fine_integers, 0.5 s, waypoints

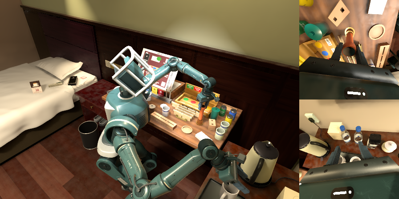R 593 -433 559, 75 -14 -64, -18 -98 1, 56. L 511 206 432, -4 8 -100, -87 -50 0, 39. Base. Camera 288 -896 1239, -11 81 -57, 99 14 0
59264,-43289,55858,27643,-2423,12901,5577,51082,20560,43155,-26757,15463,1174,3880,0,0,0

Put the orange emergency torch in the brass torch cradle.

59259,-43281,55868,27653,-2419,12897,5577,51102,20568,42109,-26760,15466,1169,3247,5,7,-2
